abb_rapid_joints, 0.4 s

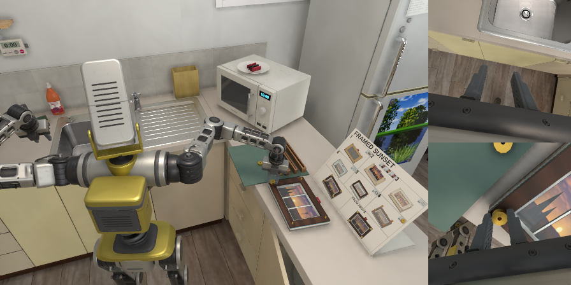R joints 85 13 100 95 -85 -81 89, 258 -585 51, 0 0 -100, -31 -95 0, 24. L joints 64 117 -39 133 99 -79 39, 306 423 285, 47 13 -87, 26 -96 0, 40. Torso joints 478. Base. Camera -698 -303 1007, 80 -1 -60, -2 -100 -1
T_ROB_R: MoveAbsJ [85.3,13.1,100.2,95.4,-84.7,-81.2,88.7], vmax, fine, tool0;
T_ROB_R: g_MoveTo 24.0;
T_ROB_L: MoveAbsJ [64.3,117.2,-38.8,133.0,99.3,-78.7,39.1], vmax, fine, tool0;
T_ROB_L: g_MoveTo 39.9;
Set_torso [477.8];
Set_base [0.0,0.0,0.0];

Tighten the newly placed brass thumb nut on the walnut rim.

T_ROB_R: MoveAbsJ [86.0,13.4,100.8,95.0,-85.4,-80.5,143.6], vmax, fine, tool0;
T_ROB_R: g_MoveTo 20.3;
T_ROB_L: MoveAbsJ [64.2,117.1,-38.6,133.1,99.3,-78.8,39.1], vmax, fine, tool0;
Set_base [-0.3,0.0,0.0];
